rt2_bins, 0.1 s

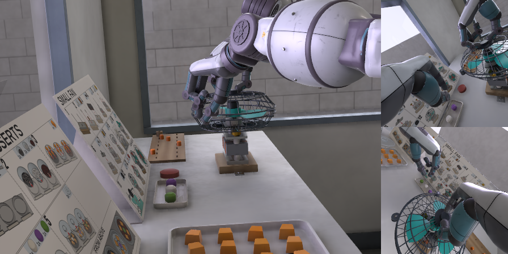R 670 -81 198, 0 1 -100, 87 49 1, 10, tips 24 35 133, 26 76 136, 9 56 79. L 741 114 182, 25 -24 -94, -67 66 -35, 0, tips 21 -44 153, 24 -72 155, 8 -54 93. Base. Camera 707 1263 386, 5 -98 -20, -100 -4 -5

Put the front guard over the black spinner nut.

0 128 128 128 128 128 128 255 127 128 128 128 127 127 128 128 128 128 128 128 128 128 128 255 128 128 128 128 128 128 128 128 128 128 128 128
